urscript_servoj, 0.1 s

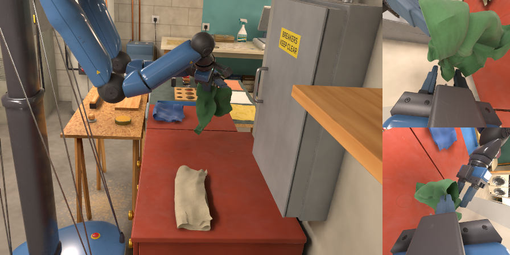R joints -2 22 103 36 -107 -138, 572 -68 1160, 19 58 -80, 33 72 60, 2. L joints -6 17 80 68 -56 -162, 650 -15 1117, 51 -83 -24, -12 21 -97, 41. Torso joints 844. Base. Camera 418 -1292 1530, 8 91 -40, 100 -6 6
servoj([-0.0425, 0.3808, 1.8049, 0.6339, -1.8592, -2.4038]) # right
rq_move(248) # right
servoj([-0.1002, 0.2920, 1.3963, 1.1883, -0.9851, -2.8319]) # left
rq_move(143) # left
set_torso([0.844])
set_base([0.000, 0.000, 0.0000])

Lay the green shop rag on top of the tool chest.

servoj([-0.0424, 0.3808, 1.8050, 0.6340, -1.8592, -2.4046]) # right
rq_move(255) # right
servoj([-0.1012, 0.2930, 1.3937, 1.1887, -0.9837, -2.8328]) # left
rq_move(170) # left
